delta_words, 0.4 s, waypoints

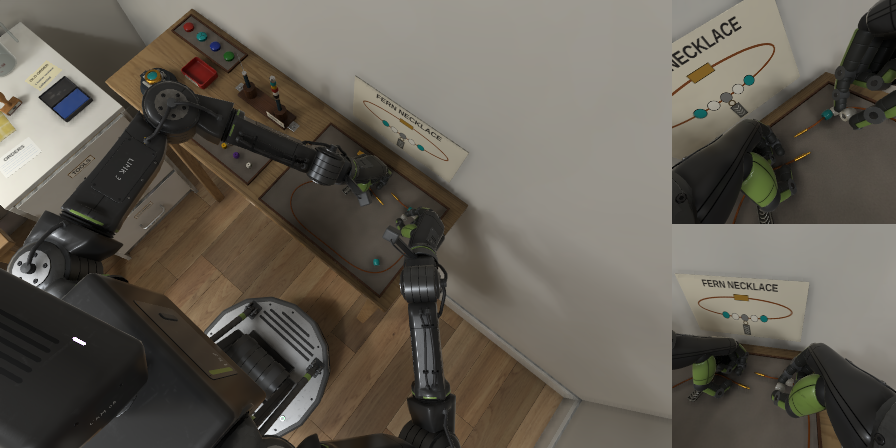R 151 842 281, -33 81 48, 74 -9 67, 3, tips 17 34 125, 16 60 125, 6 44 67, -10 42 59, -22 41 54. L 86 896 369, 12 98 -17, -78 -1 -62, 6, tips 18 -32 106, 18 -62 107, 6 -43 74, -10 -40 66, -22 -39 60. Base. Camera 1795, -1 95 30, 100 1 0

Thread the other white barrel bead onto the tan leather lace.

R right 0 close 3t501505499i500495499m500500500r500500499l500500500 L left 1 down 3 near 1 tipaway 0 close 5t499496501i501507500m500500500r500500500l500500500 B500500500
